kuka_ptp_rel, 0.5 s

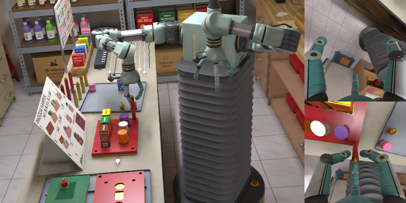R joints 92 59 -87 126 -124 114 21, 397 -271 146, 0 0 -100, -99 -14 0, 27, tips 0 -21 146, 19 11 146, -19 11 146. L joints 115 37 -85 107 -111 129 -62, 422 162 329, 0 0 -100, 0 -100 0, 142, tips 0 82 147, 71 -41 147, -71 -41 147. Torso joints 373. Base. Camera 1888 768 1124, -74 -46 -49, -49 87 -8

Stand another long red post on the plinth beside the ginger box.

R: PTP_REL {A1 13.65, A2 9.70, A3 -1.10, A4 -3.85, A5 2.56, A6 12.52, A7 -15.48}
L: PTP_REL {A1 0.01, A2 -0.07, A3 0.00, A4 -0.02, A5 0.00, A6 0.01, A7 0.04}
